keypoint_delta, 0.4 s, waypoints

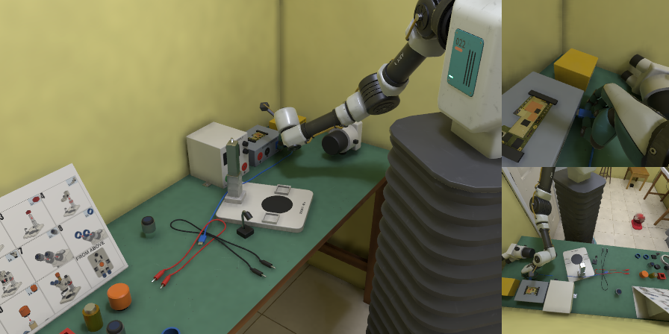R 84 826 1530, -31 92 25, 62 -1 79, 3, tips 12 34 107, 18 60 110, 6 45 63, -10 43 56, -22 42 51. Base. Camera 1570, -2 51 86, 100 4 0

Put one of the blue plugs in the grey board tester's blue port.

R494498499503500507498500500t508525482i508467472m500499500r500500500l501499501 B500500500
